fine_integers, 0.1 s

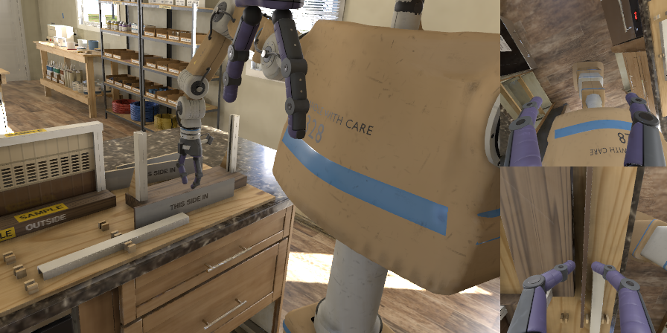R 110 -632 113, 0 -1 -100, -31 95 -1, 24, tips 0 -21 146, 0 20 147. L 277 64 524, 0 0 -100, 0 -100 0, 126, tips 0 75 146, 0 -74 147. Base. Camera 477 423 614, -45 -82 -37, -89 45 8
11002,-63202,11340,-4901,31018,-116,2431,0,-2106,14629,0,1985,14683,27657,6382,52377,-31399,-3,33,12610,0,7456,14601,0,-7404,14656,0,0,0

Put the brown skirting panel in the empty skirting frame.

10988,-63020,9904,-4907,31054,14,2391,0,-2097,14630,0,1958,14692,27643,6396,52376,-31409,-3,17,12610,0,7456,14601,0,-7404,14655,-3,0,-2
